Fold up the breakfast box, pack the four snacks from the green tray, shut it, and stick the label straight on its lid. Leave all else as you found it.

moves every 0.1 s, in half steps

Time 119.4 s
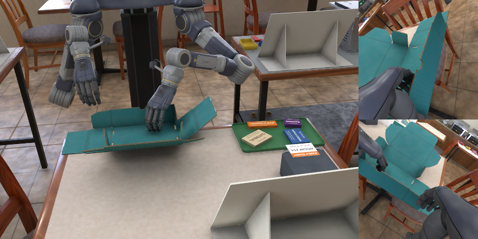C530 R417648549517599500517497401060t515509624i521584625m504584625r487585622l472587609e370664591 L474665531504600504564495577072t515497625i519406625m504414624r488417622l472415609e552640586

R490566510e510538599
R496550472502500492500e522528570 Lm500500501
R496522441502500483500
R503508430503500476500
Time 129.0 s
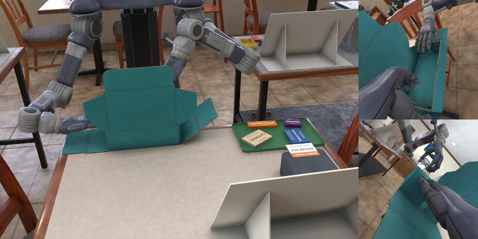C530 R424670513558582499580443519030t555604574i526644596m504653602r482645597l460622586e372658578 L486640533502600503573497569066t515493624i521412626m504412625r488413622l472412609e557629583

L605468505488528516500i499500500m500501500e542524573
L604470503488528516500t500492500i500502500m500501500e532524567
Ri504493508l499494506 L603472501490528515500t500499500i500502500m500501500e523518556
Ri505493508 L604478499491528514500e516510539
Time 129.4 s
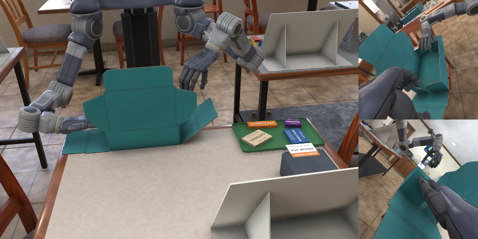C530 R424670513558582499580443519030t555604574i526644596m504653602r482645597l460622586e372657578 L508633533490599495585512552060t515489624i521414626m504414625r488414622l472412609e565634598

Re495498498 L605488496492532511500e512502526
Ri505493508l498494505 L603502490493534508500e509490509
Ri505491509l498495505 L601516484497536506500
Ri506492508 L586538483498532505500
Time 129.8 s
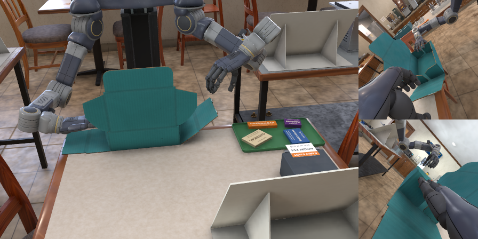C530 R424670512558582499580443518030t555604574i526643597m504653602r482645597l460622586e371657578 L530635531480598494594520528062t515491624i521415626m504414625r488414622l472412609e567633601

Rl499495505 L560562486498524505500
Ri506493507l499495505 L525568491497514504500
L486554494499506503500
L456518494e489516497
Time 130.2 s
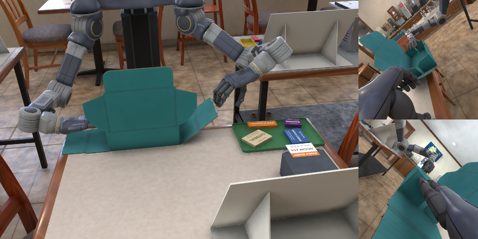C530 R425670512558582499580444518029t555604574i526643598m504653602r482645597l460623585e371657578 L533647529476597496595524519062t515491624i521415626m504414625r488414622l472412609e564637600

L439478492e495498487
Ri506493506 L427456491e495490478
L416464491i500495500e489492472
Ri507494506 L407482488500502500500i501493500m500495501e483502473
